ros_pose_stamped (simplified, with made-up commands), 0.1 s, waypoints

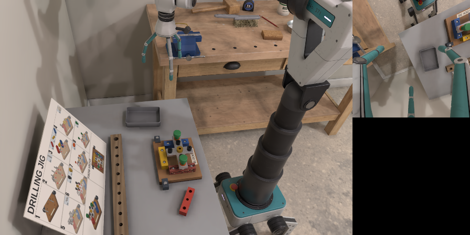R 414 -332 228, 0 0 -100, 85 53 0, 167, tips 0 -90 200, 78 45 200, -78 45 200. Camera 660 639 944, -21 -67 -72, -97 25 5
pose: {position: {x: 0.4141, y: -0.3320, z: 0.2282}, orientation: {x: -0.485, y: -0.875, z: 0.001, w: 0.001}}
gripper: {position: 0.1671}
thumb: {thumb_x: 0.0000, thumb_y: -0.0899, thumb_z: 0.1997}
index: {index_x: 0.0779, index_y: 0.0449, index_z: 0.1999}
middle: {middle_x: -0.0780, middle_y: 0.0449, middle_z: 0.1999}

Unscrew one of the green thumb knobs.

pose: {position: {x: 0.4125, y: -0.2592, z: 0.2182}, orientation: {x: -0.634, y: -0.773, z: 0.001, w: 0.002}}
gripper: {position: 0.1407}
thumb: {thumb_x: 0.0000, thumb_y: -0.0746, thumb_z: 0.1998}
index: {index_x: 0.0652, index_y: 0.0378, index_z: 0.1999}
middle: {middle_x: -0.0648, middle_y: 0.0378, middle_z: 0.1999}
